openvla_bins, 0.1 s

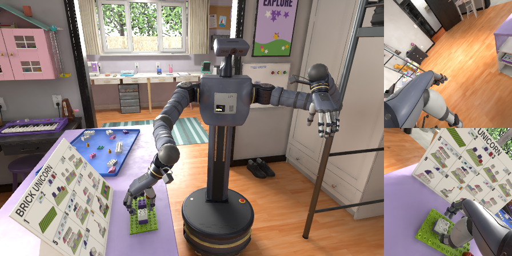R -176 284 792, -1 93 36, -97 8 -23, 44, tips 15 17 125, 24 76 126, 7 76 125, -10 42 58, -22 41 53. L 473 2 860, -1 93 36, 5 -36 93, 96, tips 15 12 123, 21 -106 124, 4 -106 125, -13 -107 122, -28 -104 102. Base. Camera 614, 0 -93 -36

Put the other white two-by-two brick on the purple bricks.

120 114 131 128 125 127 137 128 128 128 128 128 128 128 128 128 128 128 128 128 128 129 128 128 128 128 128 128 255 128 128 128 128 128 128 128 128 128 128 128 128 128 128 128 128 128 128
